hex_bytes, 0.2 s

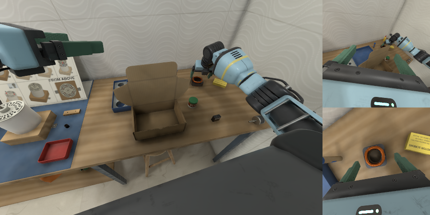R 249 431 631, 3 92 40, 100 0 -8, 100. L -179 98 267, 48 29 83, 87 -4 -49, 110. Base. Camera 1326, 0 76 65, 100 0 0

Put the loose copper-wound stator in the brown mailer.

7F57EA91D80E8087EA1C4800800800800800800000800800800
